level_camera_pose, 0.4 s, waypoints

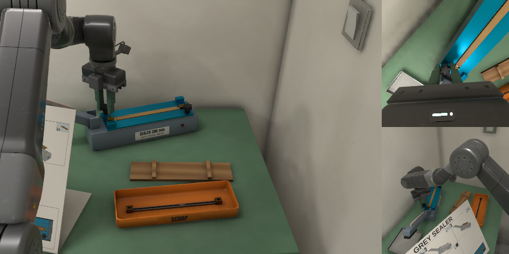R -197 691 1104, 0 100 0, 88 0 -47, 24. Base. Camera 780, 3 56 83, 100 -5 0
R451673526500600500588500453024 B500500500

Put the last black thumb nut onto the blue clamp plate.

R451673526500600500588500453000
